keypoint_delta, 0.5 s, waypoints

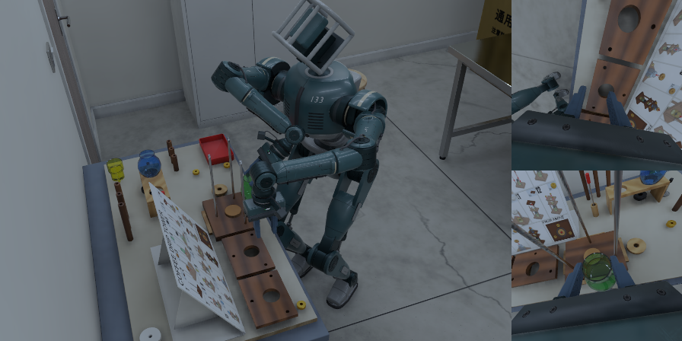R -69 1101 1378, -73 64 -24, -31 0 95, 49. L -22 1092 1114, 0 100 0, -95 0 -32, 39. Base. Camera 1252, -3 61 79, 100 5 0

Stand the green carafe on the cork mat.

R442502459498500505501500493 L499500500501500500501499500 B500500500
